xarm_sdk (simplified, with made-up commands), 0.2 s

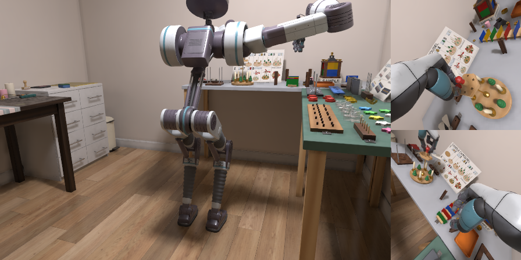R 553 -519 1058, 0 0 -100, 91 42 0, 24, tips 21 36 153, 34 80 154, 9 80 154. L 735 -95 1013, 16 13 -98, -82 56 -6, 0, tips 21 -44 153, 24 -71 155, 9 -56 78. Base. Camera -1492 -495 1032, 91 32 -26, 33 -94 -2
right.set_servo_cartesian([552.6, -518.7, 1058.3, -179.9, -0.2, 115.1])
right.set_gripper_position(174)
right.move_thumb(20.9, 35.6, 153.4)
right.move_index(33.7, 80.4, 154.4)
right.move_middle(8.7, 80.5, 154.4)
left.set_servo_cartesian([735.3, -94.8, 1012.6, -176.3, 11.3, -123.6])
left.set_gripper_position(0)
left.move_thumb(21.3, -43.6, 152.8)
left.move_index(24.2, -70.9, 154.8)
left.move_middle(8.8, -55.6, 78.5)
base.move(0.0, 0.0, 0.0)

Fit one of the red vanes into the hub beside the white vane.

right.set_servo_cartesian([552.6, -518.7, 1058.6, -179.9, -0.2, 115.1])
right.set_gripper_position(176)
right.move_thumb(20.9, 35.8, 153.4)
right.move_index(33.6, 81.2, 154.4)
right.move_middle(8.7, 81.2, 154.4)
left.set_servo_cartesian([738.1, -97.0, 1012.5, -176.4, 10.8, -131.1])
left.move_thumb(22.3, -51.9, 150.1)
left.move_index(25.5, -62.2, 152.1)
left.move_middle(8.8, -55.6, 78.3)
base.move(-0.2, 0.0, 0.0)
